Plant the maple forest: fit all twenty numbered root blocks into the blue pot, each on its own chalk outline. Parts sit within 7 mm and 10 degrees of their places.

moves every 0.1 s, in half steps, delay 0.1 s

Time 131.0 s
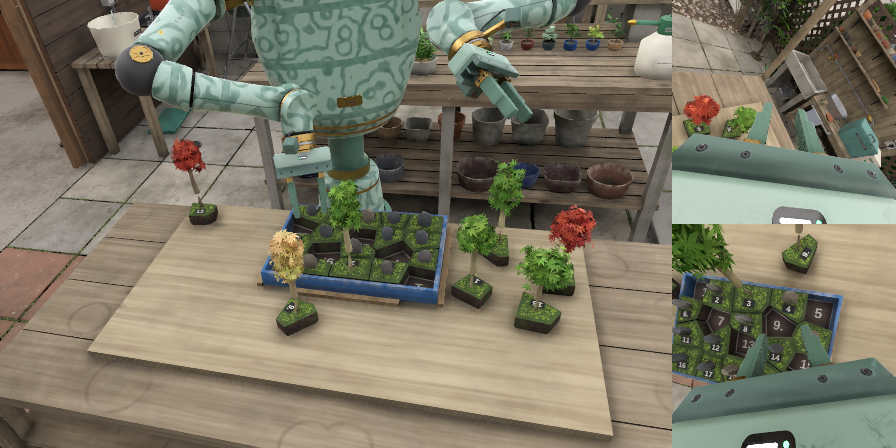C538 R469666465507587451401499484046e399591486 L561603436539539417428456446032e601583519

L508516533529502467500
L506512530526502472500
L504508524522502478500
L502506518517502481500e494506496
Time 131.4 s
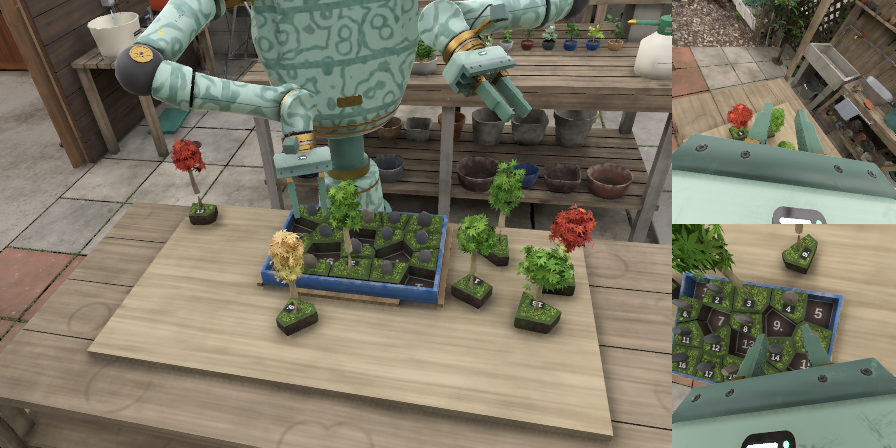C538 R469666465507587451401499484046e399591486 L563606443548546425421485441032e600583518

L502502512512502485500e497508499
L501500508506502492500
hold
hold
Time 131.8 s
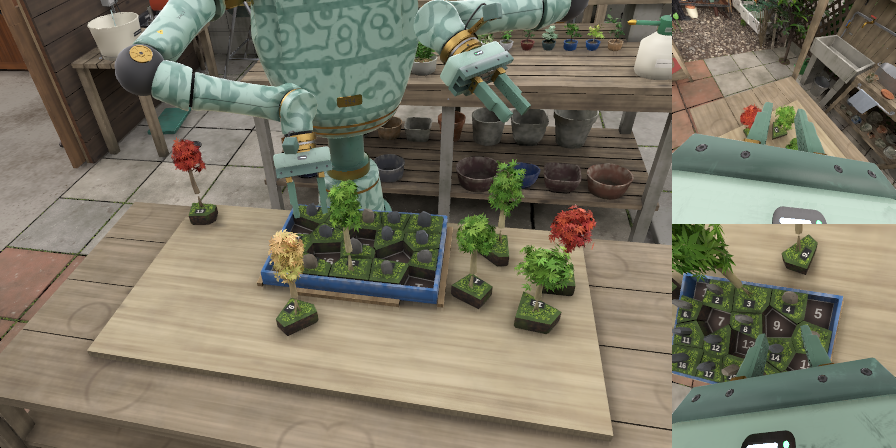C538 R469666465507587451401499484046e399591486 L563607445550547427419496442032e599584518

hold
L491510505
L480522509500500500503
L465540514502498499500
L452554521500496500500
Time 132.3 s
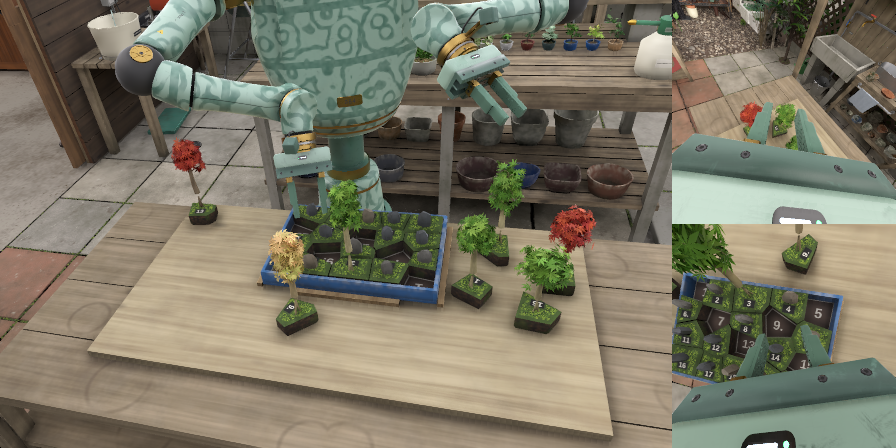C538 R469666465507587451401499484046e399591486 L561609446550547427419496442033e598586517

L448572527500494500500
L450582532501490502500
L460590537501490502500
L470592540500490500500e462566507
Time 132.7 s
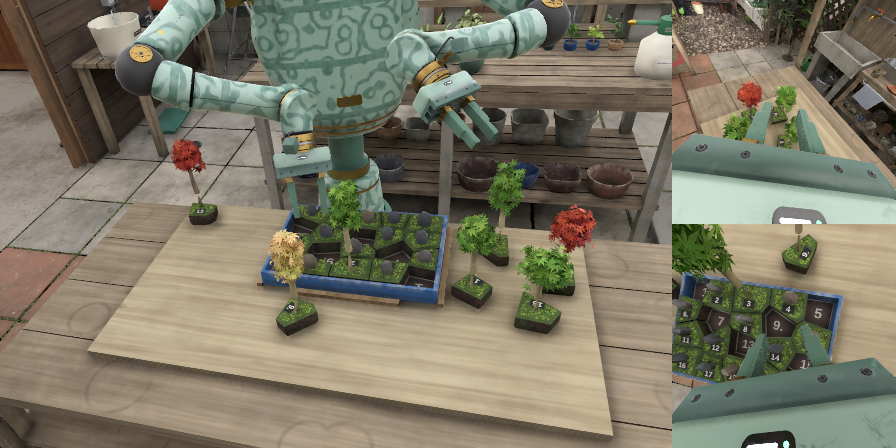C538 R469666465507587451401499484046e399591486 L551623451554547430422497438035e589596514

L484596544500490500500e471560514
L493598545501490502500e479556520
L501598544501490502500e485550524
L511596543501490502500e490542525
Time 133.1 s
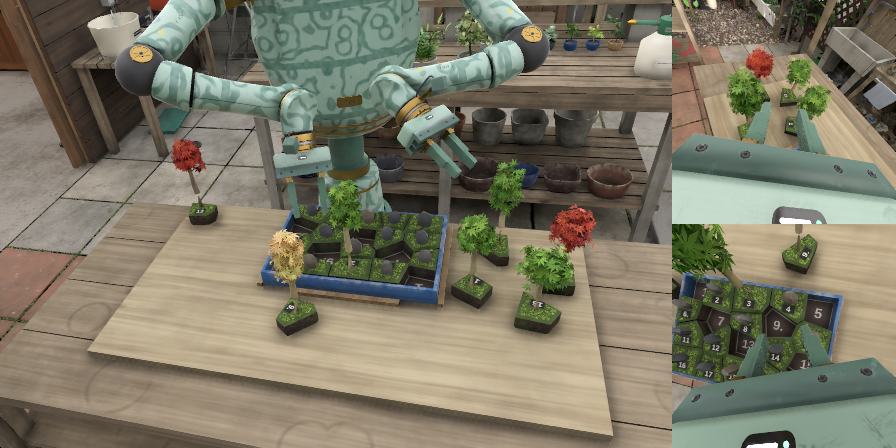C538 R469666465507587451401499484046e399591486 L547643460558548434427496432035e583609517

L525592534501490502500e500526519
L538584523502492499500e508510512
L547568507
L552552497
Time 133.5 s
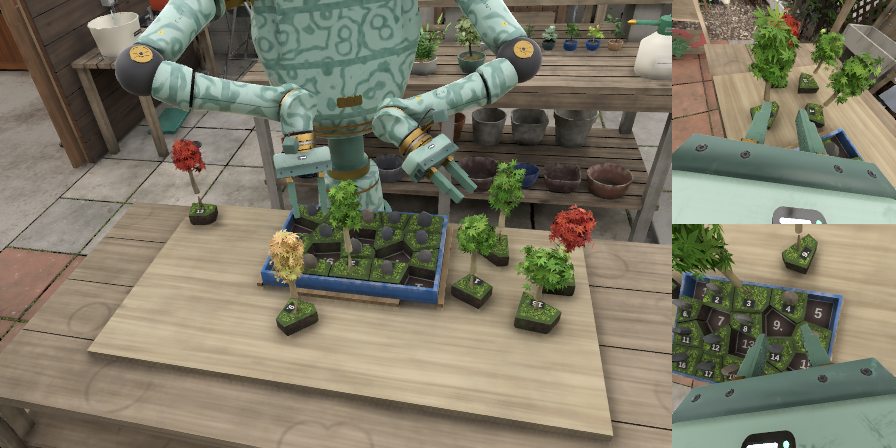C538 R469666465507587451401499484046e399592486 L551663467563548439432496427035e582616521

L545534490501500502500
L535518490
L519506493
hold
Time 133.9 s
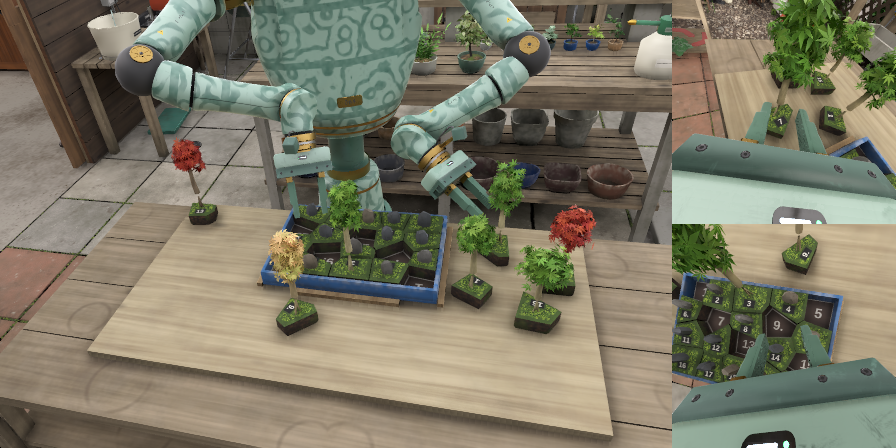C538 R469666465507587451401499484046e399591486 L561671465563548439432496427035e586613521

hold
hold
L509502495498500501500
L519506487
L526510478497500499500
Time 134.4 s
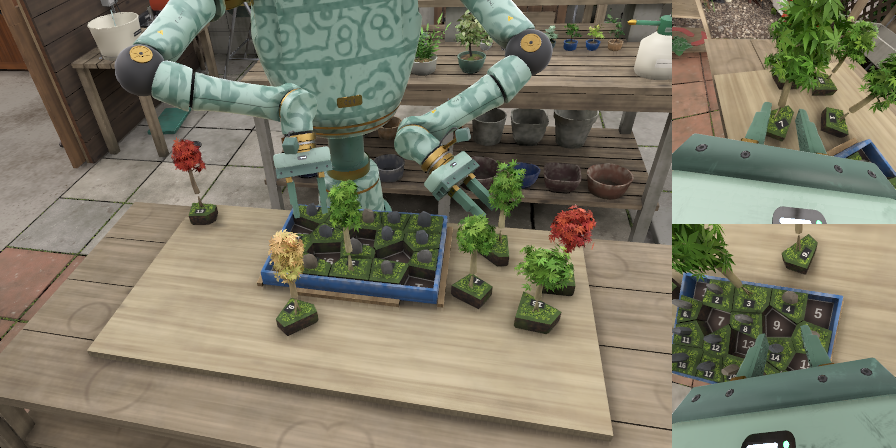C538 R469666465507587451401499484046e399591486 L562671465563548439432496427035e587612521

L526514476
L522516479
L519512483
L512508487
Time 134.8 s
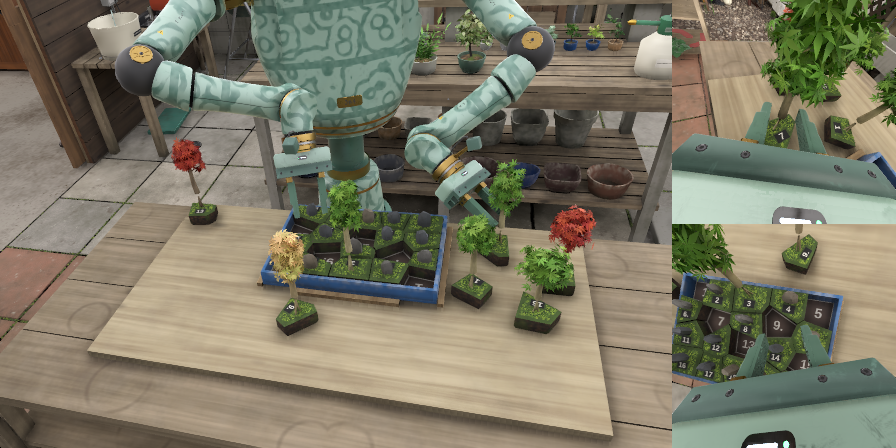C538 R469666465507587451401499484046e399591486 L567674460563547439432496427035e587610520

L508504493
hold
L500500500
hold
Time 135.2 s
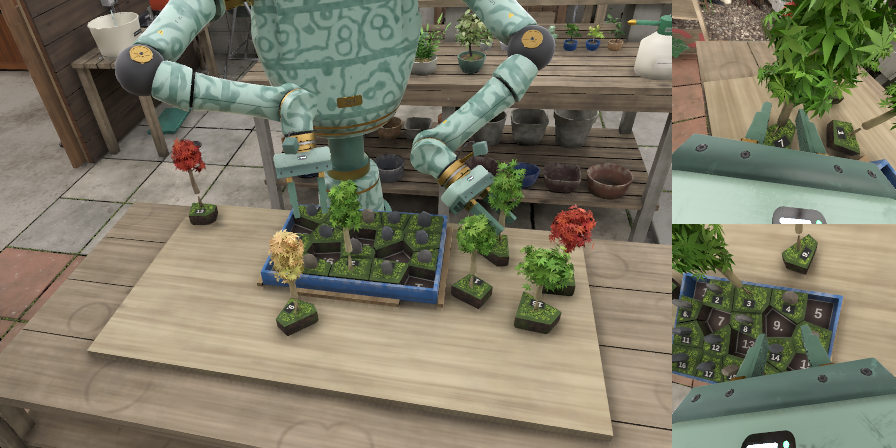C538 R469666465507587451401499484046e399591486 L569676458563547439432496427035e587610520

L500500500500502500474
hold
hold
hold
